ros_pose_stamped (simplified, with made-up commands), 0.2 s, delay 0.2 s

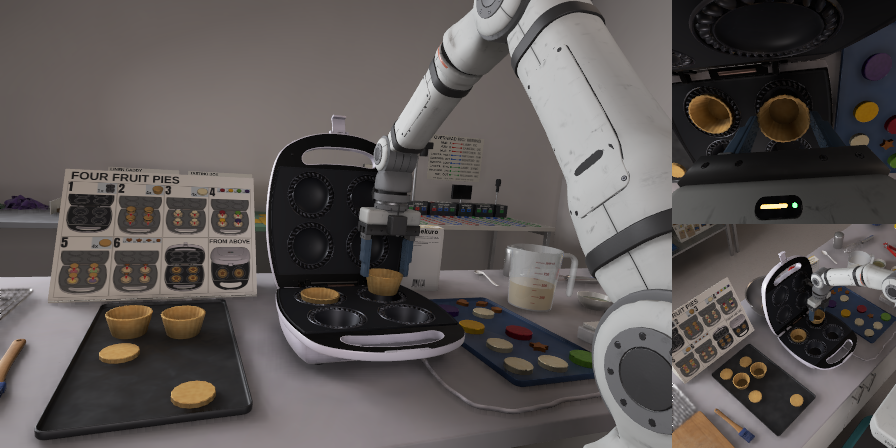R 628 -52 119, 0 1 -100, -7 -100 -1, 73. Base. Camera -102 352 327, 92 -37 -15, -36 -93 7
pose: {position: {x: 0.6281, y: -0.0518, z: 0.1192}, orientation: {x: -0.999, y: 0.037, z: -0.001, w: 0.005}}
gripper: {position: 0.0727}
base: {forward: 0.0000, left: 0.0000, turn_left: 0.000}

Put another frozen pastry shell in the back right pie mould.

pose: {position: {x: 0.6293, y: -0.0509, z: 0.0931}, orientation: {x: -0.999, y: 0.037, z: -0.001, w: 0.005}}
gripper: {position: 0.0689}
base: {forward: 0.0002, left: 0.0000, turn_left: 0.000}
